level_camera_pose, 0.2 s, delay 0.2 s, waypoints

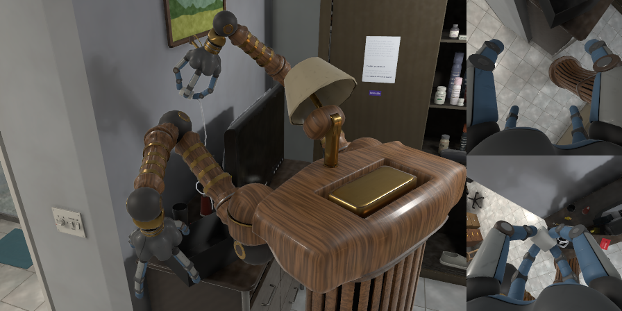R -180 392 1422, -52 83 19, 84 54 -5, 43, tips 0 -33 178, 26 1 178, 0 30 178, -26 1 178. L -229 742 905, -1 91 40, 51 -34 79, 195, tips 0 110 179, 110 0 179, 0 -110 179, -110 0 179. Camera 2220, -2 42 91, 100 4 0
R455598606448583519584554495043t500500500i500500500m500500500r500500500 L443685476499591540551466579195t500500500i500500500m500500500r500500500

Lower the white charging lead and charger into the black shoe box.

R455598606447583519584555494029t500514493i477500488m500480489r522499489 L442685476499592540552466579195
